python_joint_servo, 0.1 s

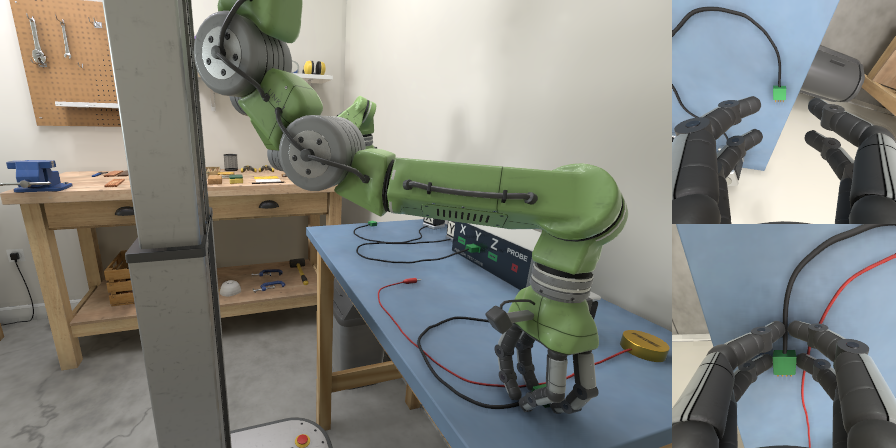R joints 39 -31 64 55 146 107 17, 346 -412 15, 0 0 -100, 0 100 0, 2, tips 18 -6 147, 18 12 147, -18 19 147, -18 -19 147. L joints 29 -10 31 98 125 142 23, 424 386 136, 14 8 -99, -29 96 4, 43, tips 18 30 146, 18 -30 146, -18 -30 147, -18 30 147. Torso joints 840. Base. Camera -14 -683 350, 28 92 -29, 96 -29 2
right.servo_j([0.680, -0.538, 1.119, 0.964, 2.545, 1.872, 0.298])
right.gripper.move(0.002)
right.move_thumb(0.018, -0.006, 0.147)
right.move_index(0.018, 0.012, 0.147)
right.move_middle(-0.018, 0.019, 0.147)
right.move_ring(-0.018, -0.019, 0.147)
left.servo_j([0.502, -0.170, 0.544, 1.706, 2.176, 2.472, 0.400])
left.gripper.move(0.043)
left.move_thumb(0.018, 0.030, 0.146)
left.move_index(0.018, -0.030, 0.146)
left.move_middle(-0.018, -0.030, 0.147)
left.move_ring(-0.018, 0.030, 0.147)
torso.move(0.840)
base.move(0.000, 0.000, 0.000)

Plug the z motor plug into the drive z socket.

right.gripper.move(0.000)
right.move_thumb(0.018, 0.000, 0.147)
right.move_index(0.018, 0.007, 0.147)
right.move_middle(-0.018, 0.018, 0.147)
right.move_ring(-0.018, -0.018, 0.147)
left.gripper.move(0.044)
left.move_index(0.018, -0.029, 0.146)
left.move_ring(-0.018, 0.031, 0.147)
